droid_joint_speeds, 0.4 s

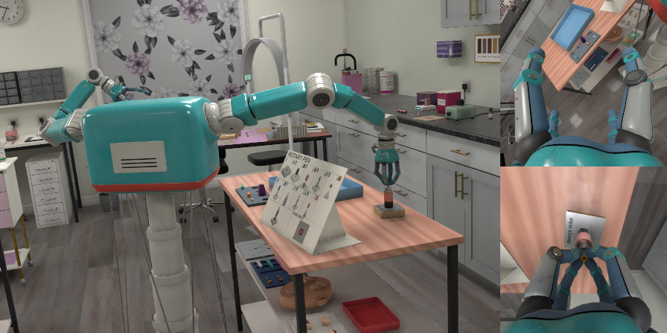R joints 45 106 -99 61 -42 56 -124, 202 -797 123, 0 -1 -100, -29 -96 1, 8, tips 0 -10 121, 11 0 121, 0 11 122, -10 0 121. L joints 50 63 -5 113 -62 89 -101, 389 222 434, 9 -76 -64, -96 -23 14, 126, tips 0 73 123, 73 0 123, 0 -73 123, -73 0 123. Torso joints 532. Base. Camera -1762 -783 658, 95 24 -22, 22 -97 -9

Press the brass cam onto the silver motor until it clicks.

[-0.04, -0.04, -0.01, -0.04, 0.05, -0.03, -0.03, 1.00, 0.000, 0.000, 0.000, 0.000, 0.000, 0.000, 0.000, 0.000, 0.000, 0.000, 0.000, 0.000, 0.00, 0.00, 0.00, 0.00, 0.00, 0.00, 0.00, 0.00, 0.000, 0.000, 0.000, 0.000, 0.000, 0.000, 0.000, 0.000, 0.000, 0.000, 0.000, 0.000, 0.000, 0.000, 0.000, 0.000]
